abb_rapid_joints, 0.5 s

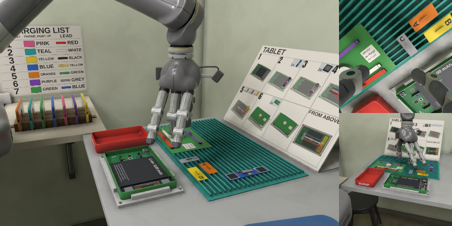R joints -20 46 -70 100 24 82 55, 540 -259 890, 1 1 -100, -79 -61 -1, 65, tips 0 -53 176, 30 124 157, 0 35 178, -30 124 157. Torso joints 638. Camera 146 -830 1152, 51 81 -31, 85 -53 0
MoveAbsJ [-20.0,46.0,-70.1,99.9,23.7,81.7,55.4], vmax, fine, tool0;
g_MoveTo 65.1;
Set_thumb [0.0,-53.4,175.7];
Set_index [30.3,124.2,157.2];
Set_middle [0.0,35.0,178.0];
Set_ring [-30.3,124.3,156.9];
Set_torso [638.0];

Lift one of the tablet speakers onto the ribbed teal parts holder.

MoveAbsJ [-17.6,46.9,-74.9,104.1,27.3,82.6,62.2], vmax, fine, tool0;
g_MoveTo 30.4;
Set_thumb [0.0,-31.6,175.8];
Set_index [30.3,124.4,157.0];
Set_middle [0.0,19.5,178.1];
Set_ring [-30.3,124.4,156.8];
Set_torso [637.2];
